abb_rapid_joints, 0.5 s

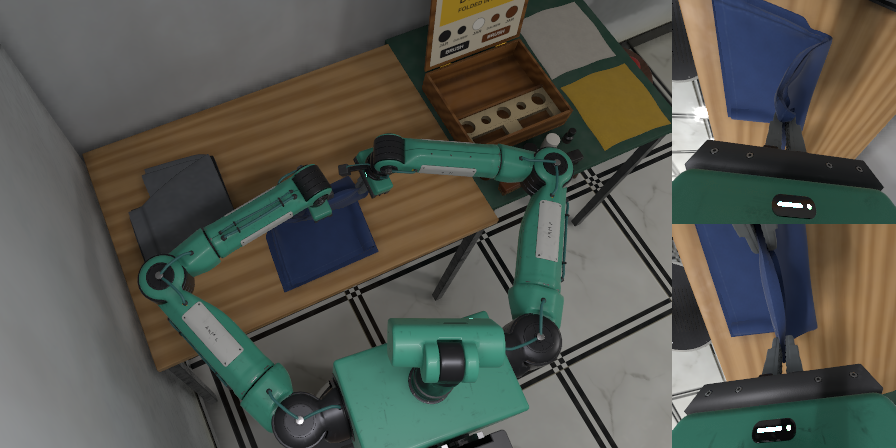R joints 94 34 -86 104 -90 81 -27, 594 -74 176, 16 20 -97, 98 11 18, 7. L joints 94 30 -85 106 86 -86 -8, 579 53 177, 20 -12 -97, 98 10 19, 7. Torso joints 538. Base. Camera -61 256 1559, 38 -15 -91, -32 -95 3
T_ROB_R: MoveAbsJ [94.3,33.6,-86.2,103.6,-90.2,81.2,-26.8], vmax, fine, tool0;
T_ROB_R: g_MoveTo 6.7;
T_ROB_L: MoveAbsJ [94.2,29.8,-85.5,105.7,85.6,-85.9,-8.4], vmax, fine, tool0;
T_ROB_L: g_MoveTo 6.8;
Set_torso [538.4];
Set_base [0.0,0.0,0.0];

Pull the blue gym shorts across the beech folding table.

T_ROB_R: MoveAbsJ [92.8,39.0,-88.2,120.0,-102.4,77.2,-15.3], vmax, fine, tool0;
T_ROB_R: g_MoveTo 7.4;
T_ROB_L: MoveAbsJ [94.4,30.5,-89.3,119.8,74.9,-85.2,5.3], vmax, fine, tool0;
T_ROB_L: g_MoveTo 5.0;
Set_base [0.2,-0.2,0.0];
